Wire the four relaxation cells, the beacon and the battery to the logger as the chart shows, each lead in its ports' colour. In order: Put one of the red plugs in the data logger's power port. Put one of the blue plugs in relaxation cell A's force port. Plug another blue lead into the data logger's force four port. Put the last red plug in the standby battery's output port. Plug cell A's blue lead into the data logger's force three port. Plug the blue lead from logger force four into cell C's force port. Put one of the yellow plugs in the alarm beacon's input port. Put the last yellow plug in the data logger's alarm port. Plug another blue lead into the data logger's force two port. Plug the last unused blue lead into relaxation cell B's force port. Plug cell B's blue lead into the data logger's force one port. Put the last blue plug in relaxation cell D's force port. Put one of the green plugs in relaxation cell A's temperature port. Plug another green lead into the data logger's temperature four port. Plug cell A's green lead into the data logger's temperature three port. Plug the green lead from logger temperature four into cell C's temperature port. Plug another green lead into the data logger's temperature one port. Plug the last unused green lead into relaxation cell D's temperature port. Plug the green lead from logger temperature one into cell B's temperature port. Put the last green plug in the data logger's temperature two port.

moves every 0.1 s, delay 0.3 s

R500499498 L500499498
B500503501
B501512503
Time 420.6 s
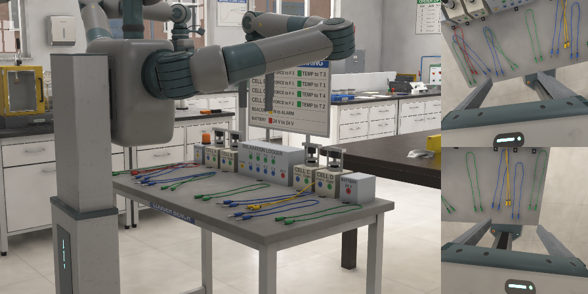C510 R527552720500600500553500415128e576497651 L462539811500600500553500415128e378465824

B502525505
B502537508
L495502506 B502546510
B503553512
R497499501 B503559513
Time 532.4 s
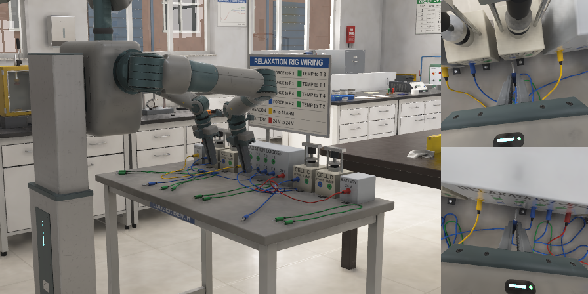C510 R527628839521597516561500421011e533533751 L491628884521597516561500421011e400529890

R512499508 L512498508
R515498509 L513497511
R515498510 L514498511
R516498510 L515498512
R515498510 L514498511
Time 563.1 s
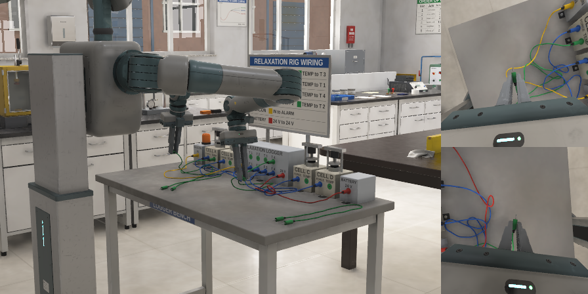C510 R521620770512597477412500453011e549531711 L453610855488596524591501542012e400516890

R557507514500436499500 L591501460499550499500e559502464
R555509515500437499500 L591504463499549499500e553504464
R553510517500442500500 L589507467499545499500
R550511518501448499500 L586509473500540498500
R543511519501456499500 L578511482500533498500
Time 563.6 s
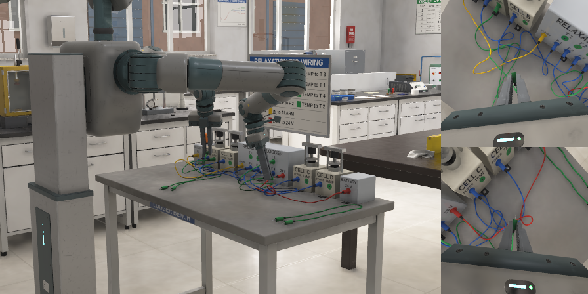C510 R545622775525597495480500402011e551526702 L490609838505597525597501475012e429514877

R536510518501464499500e500502501 L569512491500527498500
R528507517500474499500 L555512501500520498500
R522504515500483499500 L543509509500513498500
R515501512500490500500 L529506512500507498500
R509500508 L518503512
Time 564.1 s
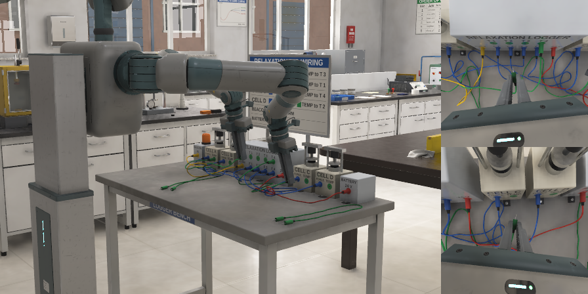C510 R565627782522597512548500412011e551525696 L523613828517597518570501429012e447518863

L509501508500501499500
R501499502
hold
hold
hold
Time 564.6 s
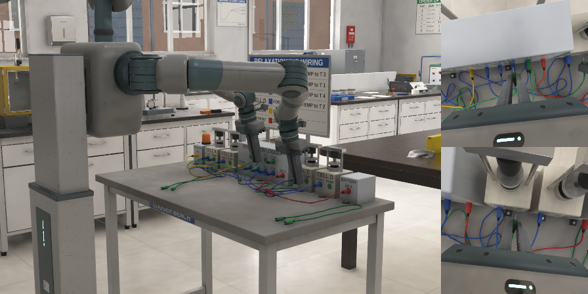C510 R571628786520597516561500421011e551526699 L536616831521597516561500421012e451523858

L498499501
hold
R498498501 L497499502
R497498501 L496499502
hold
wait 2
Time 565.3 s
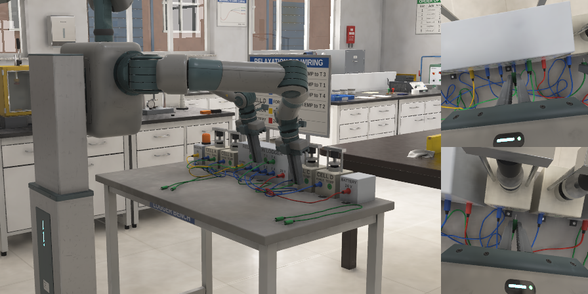C510 R572628786520597516561500421011e551526699 L536616832521597516561500421012e451523859

hold
R503499503 L503499503
R508499505 L508500505
R510499506 L509500507
R510499507 L509500507
R509499507 L509499507
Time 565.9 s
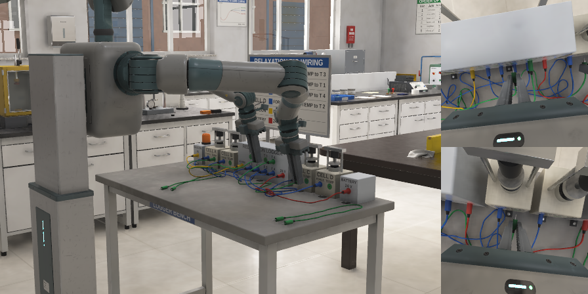C510 R572628787520597516561500421011e551526699 L537616832521597516561500421012e450523859

R509498508 L509498508
R511499509 L510499510
R512499509 L511499511
R510499508
R509499506
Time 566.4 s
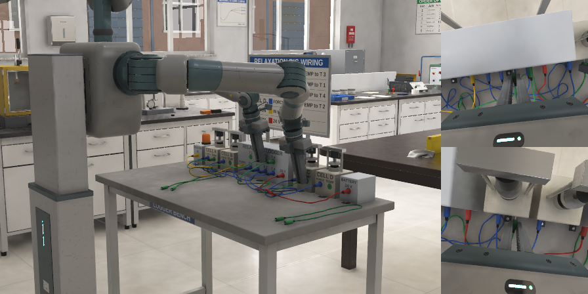C510 R575628789519597515561500421011e551527702 L540616834520597515561500421012e452524857

R503499502 L502499504
R498499499 L497499500
R498499498
L496499500
R498499499501500499500
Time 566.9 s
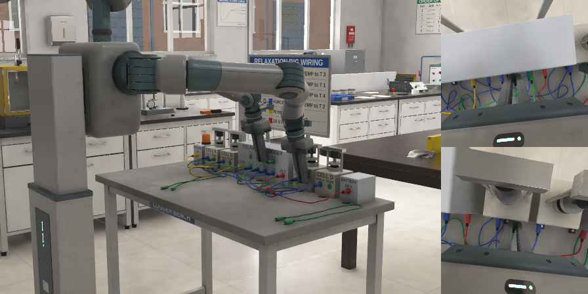C510 R577628790519597515561500421011e550527704 L542616835520597515561500421012e453525856

hold
hold
hold
R498498499500500500512 L497499500500499500512
hold
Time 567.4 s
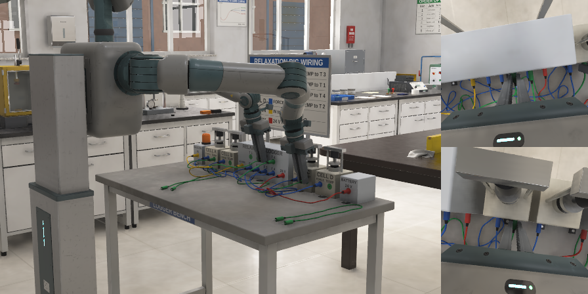C510 R577628790520597516561501421011e551527703 L541616835521597516561500420012e452524857

hold
hold
L499498500
R498496499 L498496500
R497492498499501500500 L496491499
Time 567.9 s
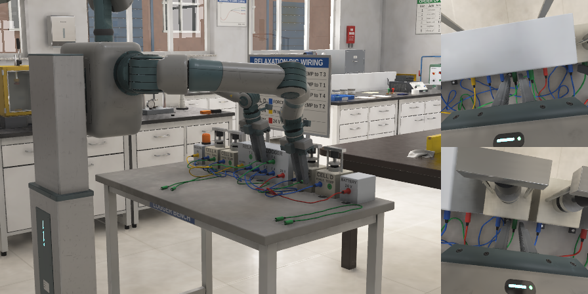C510 R576628790520597517561501421023e551527702 L541616835521596516561500421024e452524857

R495485496499502499500 L493485498500498500500
R493480492500505499500 L488480496500494500500
R491475485500511500500 L481476495500488500500
R488474475500518500500 L473474494500479500500
R486474465500526500500 L462476493500469500500e495478505
R484477455500535500500 L451480492500459500500
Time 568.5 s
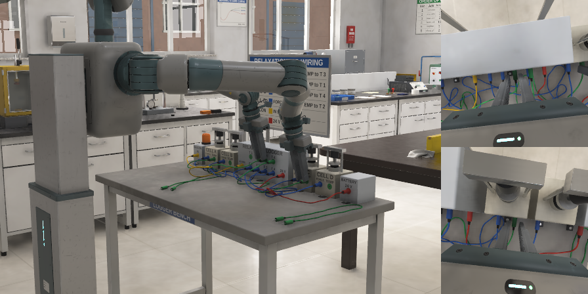C510 R575625789521597516560500420023e551525701 L540613835520597516563500422024e451522858

R483483447500544500500 L443487491500449500500
R483488442500551500500 L438494490499440501500
R483493440499556501500 L436499489499434501500
R483496440499559501500 L437503488500431501500
R482499439499561501500e499502478 L436507485500428501500e494507506
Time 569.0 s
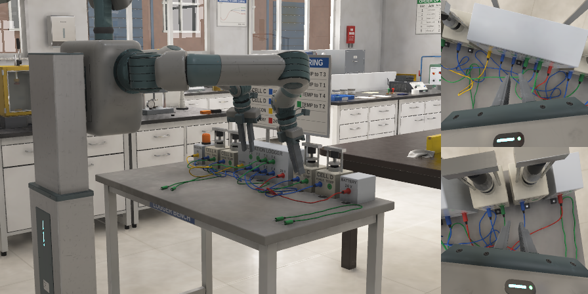C510 R570616775525596507526501403023e551518691 L525604832512596523590499456024e448513861

R480500438499562500500e497503474 L436510482500427501500
R479502438499563500500e497505472 L437512479500426501500
R477504438499563500500e495507468 L438513477500425501500
R477505439499564500500e494507465 L440515475499425501500
R476507439499563500500e491507460 L441518474499425501500
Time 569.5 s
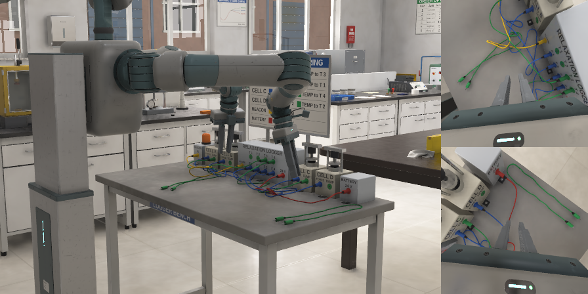C510 R564614751522597487448501415023e550519679 L500606826489597522588499548024e446514864

R475508441499562500500 L443519473499426501500
R475508443500561500500 L445519472499428501500
R475510446500560500500 L448520472499430501500
R477512449500558500500 L452521473499432501500e457523525
R480513454499554501500 L458521476499436501500e459520522
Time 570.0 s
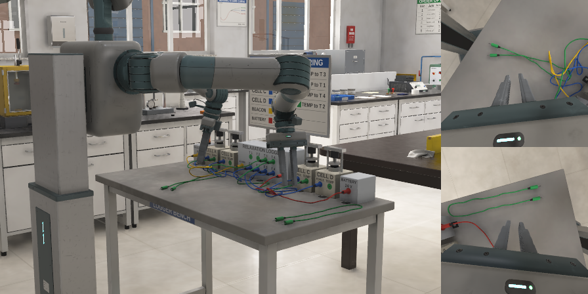C510 R556617726504597475401500485023e547521663 L477612817475597501504500600024e435521873

R482513460499549501500 L464521480499442501500e460523519
R486514469500541500500 L471519484499451501500e466523514
R490513476500533500500 L477517488499460501500e472522510
R493512485500524500500 L485514492500471500500e480516507
R496509491500516500500 L491511496500481500500
